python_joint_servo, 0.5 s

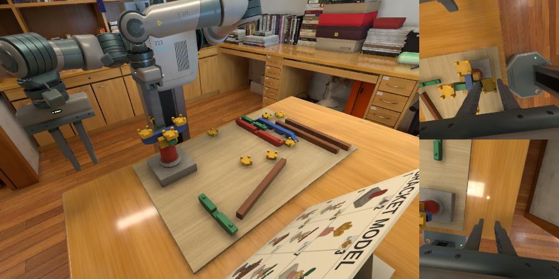R joints 114 75 -106 115 -82 94 -141, 487 -461 906, 0 0 -100, 0 -100 0, 30. L joints 107 -14 -92 87 106 -85 9, 432 -239 927, -1 0 -100, -100 2 0, 44. Torso joints 577. Base. Camera 1012 -413 1223, -70 45 -56, 58 81 -7
right.servo_j([1.983, 1.312, -1.849, 2.006, -1.428, 1.634, -2.455])
right.gripper.move(0.030)
left.servo_j([1.859, -0.250, -1.600, 1.524, 1.856, -1.479, 0.163])
left.gripper.move(0.044)
torso.move(0.577)
base.move(0.000, 0.000, 0.000)

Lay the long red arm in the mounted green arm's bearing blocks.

right.servo_j([2.026, 1.254, -1.809, 2.011, -1.365, 1.685, -2.387])
left.servo_j([1.900, -0.208, -1.550, 1.560, 1.887, -1.520, 0.139])
